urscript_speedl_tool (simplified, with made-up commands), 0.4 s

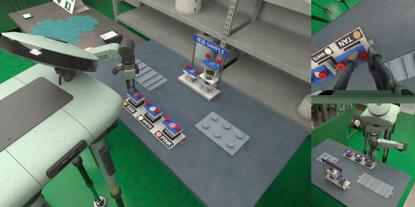R -132 803 866, 0 100 0, -24 0 97, 23. Base. Camera 899, 0 73 68, 100 0 0

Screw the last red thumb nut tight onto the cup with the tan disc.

speedl(in_tool([-0.001, 0.000, 0.000, -0.01, 0.00, -0.27]), a=5)
rq_move(173)
set_base([0.000, 0.000, 0.000])
